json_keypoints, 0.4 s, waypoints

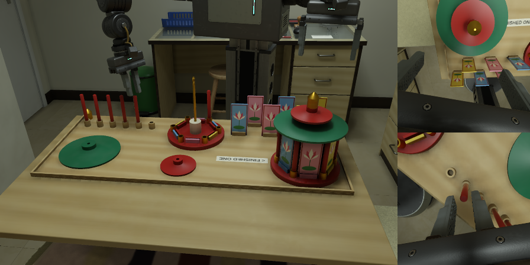R 567 -197 144, 6 19 -98, 94 -35 -1, 24. L 564 386 325, 0 0 -100, 0 -100 0, 110. Base. Camera 1472 455 595, -79 -37 -49, -40 91 -4
{"right": {"points": [559.6, -219.5, 261.7, 546.7, -189.3, 144.2, 587.7, -204.4, 144.0]}, "left": {"points": [564.2, 386.3, 444.9, 564.2, 321.2, 324.9, 564.2, 451.2, 324.9]}, "base": [0.0, 0.0, 0.000]}

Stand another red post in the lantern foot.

{"right": {"points": [558.7, -218.4, 232.0, 546.4, -188.4, 114.4, 587.3, -203.6, 114.3]}, "left": {"points": [564.0, 386.3, 444.9, 564.0, 321.2, 324.9, 564.0, 451.2, 324.9]}, "base": [0.3, 0.0, 0.000]}
